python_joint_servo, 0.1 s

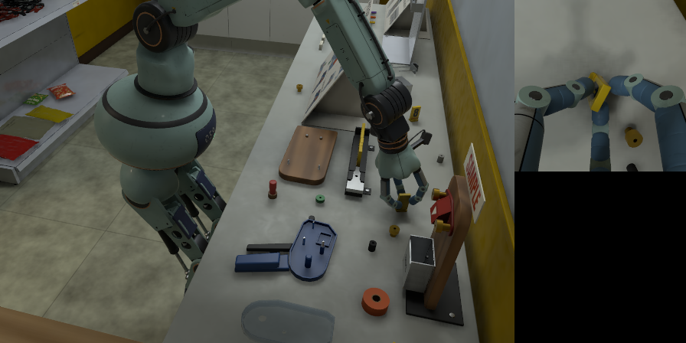R joints 18 46 88 27 24 33, 597 -169 38, 32 4 -95, 27 -96 5, 18, tips 0 -15 146, 16 9 146, -15 9 147. Torso joints 280. Base. Camera 463 -983 704, -20 76 -62, 97 25 0
arm.servo_j([0.320, 0.801, 1.535, 0.463, 0.415, 0.576])
arm.gripper.move(0.018)
arm.move_thumb(0.000, -0.015, 0.146)
arm.move_index(0.016, 0.009, 0.146)
arm.move_middle(-0.015, 0.009, 0.147)
torso.move(0.280)
base.move(0.000, 0.000, 0.000)

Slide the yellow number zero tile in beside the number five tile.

arm.gripper.move(0.000)
arm.move_thumb(0.000, -0.010, 0.146)
arm.move_index(0.012, 0.007, 0.146)
arm.move_middle(-0.011, 0.006, 0.147)
